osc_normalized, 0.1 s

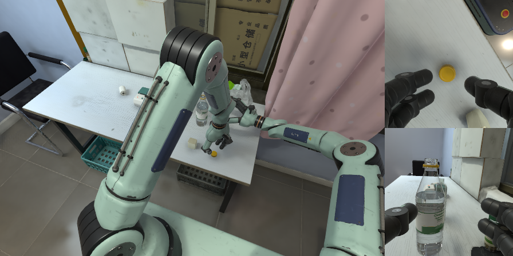R 745 123 144, 21 98 -5, 98 -21 0, 84, tips 0 -54 177, 15 53 178, -15 52 178. L 547 100 70, 0 0 -100, -85 53 0, 41, tips 0 33 176, 15 -31 178, -15 -31 178. Camera 41 26 852, 58 22 -78, 35 -94 0

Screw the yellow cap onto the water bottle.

[0.000, 0.000, 0.000, 0.000, 0.000, 0.000, -0.11, 0.000, 0.000, 0.000, 0.000, 0.000, 0.000, 0.000, 0.000, 0.000, 0.002, -0.001, -0.028, 0.000, 0.000, 0.000, 0.46, 0.000, 0.000, 0.000, 0.000, 0.000, 0.000, 0.000, 0.000, 0.000]
